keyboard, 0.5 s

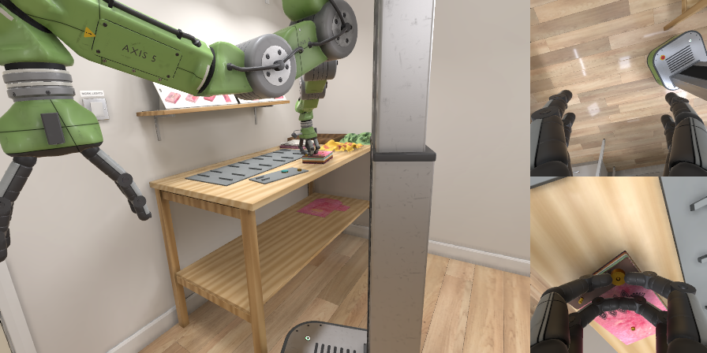R 213 286 1454, 9 99 5, -44 0 90, 14, tips 17 -15 130, 18 15 130, -18 5 129, -18 -5 129. L -243 129 327, 0 100 0, 80 0 61, 126, tips 18 74 147, 18 -74 147, -18 -74 147, -18 74 147. Base. Camera 324, -2 25 97, 100 7 0

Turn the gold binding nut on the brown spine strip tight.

R> a2 s19 e61 x14
